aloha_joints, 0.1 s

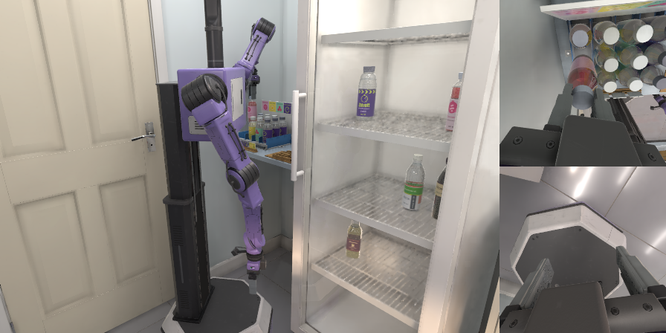R joints 28 -4 37 35 48 27 -93, 199 -90 469, 0 0 -100, 0 -100 0, 94. L joints 154 21 -98 102 54 -77 -58, 68 669 1163, 0 0 -100, 57 -82 1, 30. Torso joints 840. Base. Camera 395 -1203 1341, -18 94 -30, 98 18 -2
[2.686, 0.364, -1.719, 1.785, 0.942, -1.343, -1.008, 0.32, 0.488, -0.063, 0.654, 0.613, 0.843, 0.480, -1.615, 1.00, 0.840, 0.000, 0.000, 0.000]

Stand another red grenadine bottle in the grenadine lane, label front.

[2.674, 0.414, -1.677, 1.825, 0.937, -1.228, -1.069, 0.00, 0.488, -0.062, 0.653, 0.614, 0.841, 0.479, -1.612, 1.00, 0.840, 0.000, 0.000, 0.000]
